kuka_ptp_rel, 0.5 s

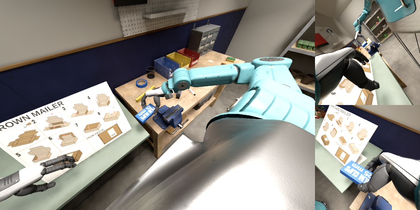R joints 7 84 -24 132 65 -39 45, 361 -258 155, -6 37 -93, 98 21 2, 50, tips 15 13 124, 21 79 126, 4 78 125. L joints 77 65 -98 112 -46 38 104, 356 150 139, 0 -34 -94, -2 94 -34, 72, tips 15 -3 124, 21 -90 125, 4 -91 125. Torso joints 472. Base. Head -43 49. Camera 82 -56 576, 48 -45 -75, -68 -73 0

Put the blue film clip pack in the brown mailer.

R: PTP_REL {A1 -0.12, A2 0.21, A3 -0.01, A4 -0.07, A5 0.13, A6 0.30, A7 -0.08}
R: GRIP(34.9)
L: PTP_REL {A1 0.07, A2 -0.07, A3 -0.06, A4 0.07, A5 -0.12, A6 -0.09, A7 0.18}
L: GRIP(72.7)
SET_base({forward 4.8, left 115.5, turn_left -0.46})
